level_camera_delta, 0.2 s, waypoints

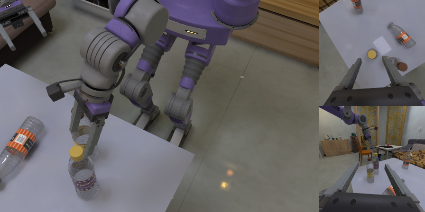R -328 588 677, 57 7 -82, -82 13 -56, 80. L -140 616 378, -28 94 -20, -57 1 82, 64. Camera 884, 5 79 61, 100 -6 0

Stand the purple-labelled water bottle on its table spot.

R500500500 L494517497501500501500
